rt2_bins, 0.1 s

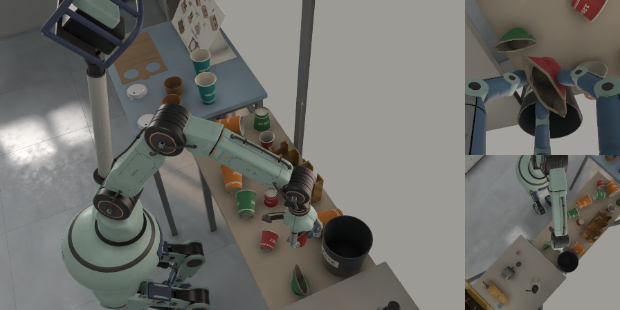R 476 -206 210, 7 -2 -100, 57 82 2, 38, tips 0 -26 146, 24 14 146, -23 13 146. Base. Camera 249 -868 1437, 5 63 -77, 99 -15 -6

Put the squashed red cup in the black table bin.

0 147 128 130 127 125 121 214 128 128 128 128 128 128 128 128 128 128 128 128
